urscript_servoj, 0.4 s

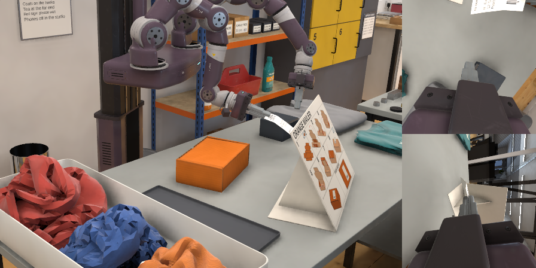R joints -45 38 69 80 43 -81 -85, 446 -18 153, 97 1 -26, 26 1 97, 0. L joints 7 46 35 60 34 48 -122, 531 154 151, -1 -42 -91, -100 0 1, 0. Torso joints 818. Base. Camera 771 -1799 731, -29 89 -34, 95 32 3
servoj([-0.7854, 0.6667, 1.2097, 1.3972, 0.7560, -1.4056, -1.4819]) # right
rq_move(254) # right
servoj([0.1226, 0.8006, 0.6078, 1.0481, 0.5939, 0.8438, -2.1276]) # left
rq_move(255) # left
set_torso([0.818])
set_base([0.000, 0.000, 0.0000])

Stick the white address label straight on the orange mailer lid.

servoj([-0.7853, 0.6684, 1.2079, 1.3953, 0.7565, -1.4035, -1.4840]) # right
rq_move(255) # right
servoj([0.1237, 0.8043, 0.6061, 1.0450, 0.5936, 0.8458, -2.1278]) # left
set_base([-0.078, -0.089, -0.0601])
